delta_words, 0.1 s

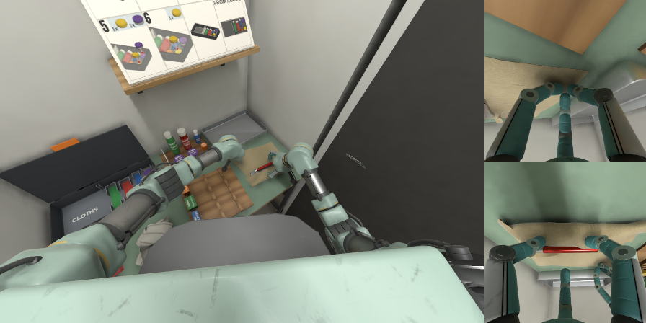R 155 684 448, -20 89 40, -97 -23 1, 70, tips 0 -43 146, 37 21 147, -37 21 146. L -22 713 533, 12 87 47, -99 10 7, 6, tips 0 12 145, 10 -5 145, -8 -5 145. Base. Head -5 55. Camera 1532, 0 82 57, 100 0 0

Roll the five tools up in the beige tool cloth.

R left 1 up 11 away 3 tipaway 0 close 2t500502501i498499500m502499501 L left 1 up 14 near 8 tipaway 0 close 6t500490495i486507492m513507492 B500500500
